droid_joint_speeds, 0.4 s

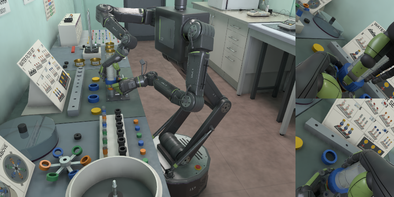R joints 98 15 -111 120 57 -94 130, 411 -38 891, 1 0 -100, 93 -37 1, 55, tips 13 11 124, 22 81 126, 3 80 125, -13 71 121, -27 74 109. L joints 19 25 -76 117 -52 -67 161, 408 -37 859, 61 -76 -22, -78 -63 0, 31, tips 15 -17 124, 16 -79 126, 6 -45 62, -10 -43 56, -22 -41 51. Torso joints 392. Base. Camera 747 1131 1409, -38 -80 -47, -90 43 1

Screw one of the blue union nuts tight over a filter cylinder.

[0.00, 0.00, 0.00, 0.00, 0.00, 0.00, 0.00, 0.20, 0.006, -0.023, 0.002, -0.003, 0.023, 0.001, 0.003, 0.025, 0.001, 0.001, 0.041, 0.000, 0.000, 0.034, 0.000, 0.00, 0.00, 0.00, 0.00, 0.00, 0.00, 0.00, 0.45, 0.001, 0.037, 0.000, -0.002, -0.036, 0.000, 0.000, 0.005, 0.019, 0.001, 0.005, 0.014, -0.001, 0.002, 0.009, 0.000, 0.000, 0.000, 0.000]
